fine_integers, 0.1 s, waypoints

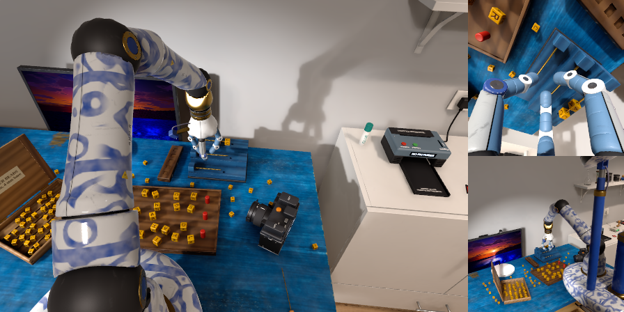R 601 -47 112, 4 -5 -100, 100 6 4, 25, tips 0 -20 146, 18 10 147, -18 10 147. Base. Camera -78 -167 731, 73 3 -68, 7 -100 3
60072,-4654,11190,21145,22334,-90,2485,0,-2009,14606,1796,1021,14691,-1782,1017,14675,0,0,0

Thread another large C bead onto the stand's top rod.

52967,33,7697,19860,23625,-733,2490,0,-1931,14602,1684,927,14678,-1705,1026,14670,75,33,-3
